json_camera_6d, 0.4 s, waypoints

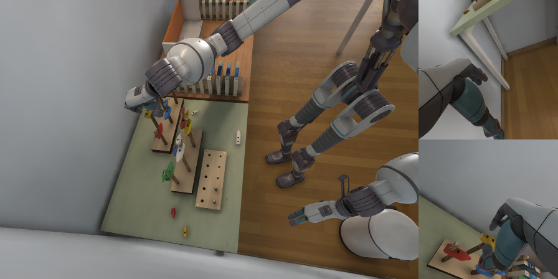R -240 -104 806, 3 33 94, -98 -17 9, 23, tips 24 27 133, 25 86 135, 9 54 85. L 425 324 896, 8 46 89, 96 -28 6, 119, tips 21 14 152, 30 -130 154, 6 -130 154. Base. Camera 1627, -8 -46 -89
{"right": {"position": [-0.240, -0.104, 0.806], "rotation": [-0.188, 0.930, -0.316, -0.982, -0.166, 0.094], "gripper": 0.023, "thumb": [0.024, 0.027, 0.133], "index": [0.025, 0.086, 0.135], "middle": [0.009, 0.054, 0.085]}, "left": {"position": [0.425, 0.324, 0.896], "rotation": [-0.277, -0.843, 0.460, 0.958, -0.280, 0.062], "gripper": 0.119, "thumb": [0.021, 0.014, 0.152], "index": [0.030, -0.130, 0.154], "middle": [0.006, -0.130, 0.154]}, "base": [0.000, 0.000, 0.000]}

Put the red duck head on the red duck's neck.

{"right": {"position": [-0.209, 0.004, 0.713], "rotation": [-0.094, 0.956, -0.278, -0.995, -0.084, 0.045], "gripper": 0.021, "thumb": [0.024, 0.029, 0.133], "index": [0.025, 0.087, 0.135], "middle": [0.009, 0.054, 0.093]}, "left": {"position": [0.425, 0.325, 0.896], "rotation": [-0.277, -0.844, 0.459, 0.958, -0.281, 0.063], "gripper": 0.119, "thumb": [0.021, 0.013, 0.152], "index": [0.030, -0.130, 0.154], "middle": [0.006, -0.130, 0.154]}, "base": [0.000, 0.000, 0.000]}
